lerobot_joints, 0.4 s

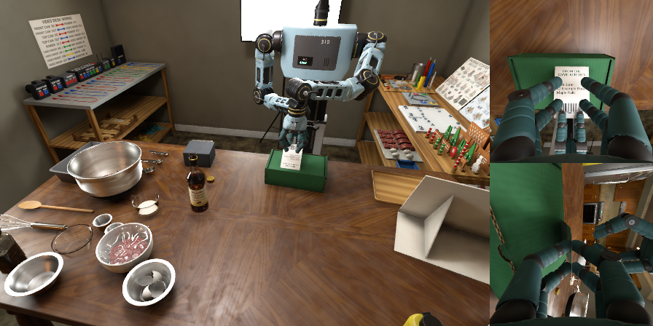R joints -9 7 -47 111 120 54 -119, 464 -21 1026, 95 2 -32, 32 0 95, 0, tips 18 -6 130, 19 6 131, -19 6 130, -19 -6 130. L joints 67 -2 -62 57 55 -99 142, 539 -19 1062, 0 0 -100, 3 -100 0, 24, tips 18 20 131, 19 -20 131, -19 -20 131, -19 20 131. Torso joints 857. Base. Camera 1423 59 1581, -79 -24 -56, -29 96 -1
{"right_j1.pos": -9.0, "right_j2.pos": 6.9, "right_j3.pos": -47.2, "right_j4.pos": 111.4, "right_j5.pos": 120.3, "right_j6.pos": 53.9, "right_j7.pos": -118.5, "right_grip.pos": 0, "right_thumb_x.pos": 18.5, "right_thumb_y.pos": -5.7, "right_thumb_z.pos": 130.2, "right_index_x.pos": 18.6, "right_index_y.pos": 5.6, "right_index_z.pos": 130.8, "right_middle_x.pos": -18.6, "right_middle_y.pos": 5.7, "right_middle_z.pos": 130.2, "right_ring_x.pos": -18.6, "right_ring_y.pos": -5.9, "right_ring_z.pos": 130.1, "left_j1.pos": 67.1, "left_j2.pos": -2.4, "left_j3.pos": -62.4, "left_j4.pos": 56.7, "left_j5.pos": 54.8, "left_j6.pos": -99.0, "left_j7.pos": 142.2, "left_grip.pos": 22, "left_thumb_x.pos": 18.5, "left_thumb_y.pos": 20.4, "left_thumb_z.pos": 131.2, "left_index_x.pos": 18.6, "left_index_y.pos": -20.2, "left_index_z.pos": 131.2, "left_middle_x.pos": -18.6, "left_middle_y.pos": -20.3, "left_middle_z.pos": 130.8, "left_ring_x.pos": -18.6, "left_ring_y.pos": 19.7, "left_ring_z.pos": 130.6, "t1.pos": 857.4, "forward.pos": 0.0, "left.pos": 0.0, "turn_left.pos": 0.0}

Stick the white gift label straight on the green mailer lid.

{"right_j1.pos": -7.9, "right_j2.pos": 4.4, "right_j3.pos": -44.9, "right_j4.pos": 112.1, "right_j5.pos": 134.8, "right_j6.pos": 60.6, "right_j7.pos": -129.8, "right_grip.pos": 0, "right_thumb_x.pos": 18.5, "right_thumb_y.pos": 4.1, "right_thumb_z.pos": 125.9, "right_index_x.pos": 18.6, "right_index_y.pos": -9.3, "right_index_z.pos": 123.5, "right_middle_x.pos": -18.6, "right_middle_y.pos": -8.0, "right_middle_z.pos": 123.8, "right_ring_x.pos": -18.6, "right_ring_y.pos": 7.2, "right_ring_z.pos": 123.5, "left_j1.pos": 64.1, "left_j2.pos": -1.8, "left_j3.pos": -64.8, "left_j4.pos": 56.6, "left_j5.pos": 54.1, "left_j6.pos": -95.1, "left_j7.pos": 142.5, "left_grip.pos": 22, "left_thumb_x.pos": 18.4, "left_thumb_y.pos": 20.7, "left_thumb_z.pos": 131.0, "left_index_x.pos": 18.6, "left_index_y.pos": -20.6, "left_index_z.pos": 130.8, "left_middle_x.pos": -18.6, "left_middle_y.pos": -20.4, "left_middle_z.pos": 131.2, "left_ring_x.pos": -18.6, "left_ring_y.pos": 20.5, "left_ring_z.pos": 131.3, "t1.pos": 857.6, "forward.pos": -0.2, "left.pos": 0.0, "turn_left.pos": 0.0}
